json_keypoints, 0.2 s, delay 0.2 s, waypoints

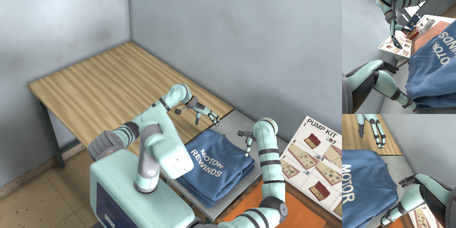R 589 -26 169, -23 0 -97, 85 48 -20, 81, tips 13 -11 103, 18 89 104, 3 90 106. L 591 204 141, 14 -26 -95, -47 83 -30, 81, tips 12 10 103, 18 -89 104, 3 -90 105. Base. Camera -264 -387 1174, 52 50 -69, 73 -69 5
{"right": {"points": [616.4, -25.1, 286.0, 546.4, -50.0, 179.1, 632.1, -1.2, 159.0], "thumb": [12.6, -10.6, 103.2], "index": [17.8, 89.1, 104.2], "middle": [3.1, 89.9, 105.6]}, "left": {"points": [574.3, 235.3, 255.5, 567.0, 245.5, 126.0, 614.5, 162.0, 155.8], "thumb": [12.4, 9.7, 103.5], "index": [17.8, -89.3, 104.1], "middle": [3.3, -89.6, 105.2]}, "base": [0.0, 0.0, 0.000]}

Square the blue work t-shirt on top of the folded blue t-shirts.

{"right": {"points": [613.0, -7.0, 260.6, 559.2, -42.7, 147.7, 635.5, 21.3, 135.6], "thumb": [12.6, -10.3, 103.0], "index": [17.5, 88.3, 105.2], "middle": [3.2, 90.0, 105.5]}, "left": {"points": [588.9, 191.2, 259.4, 568.3, 220.4, 134.3, 625.6, 138.6, 146.2], "thumb": [12.5, 10.2, 103.4], "index": [17.7, -89.4, 104.1], "middle": [3.3, -89.9, 105.1]}, "base": [0.2, 0.0, 0.000]}
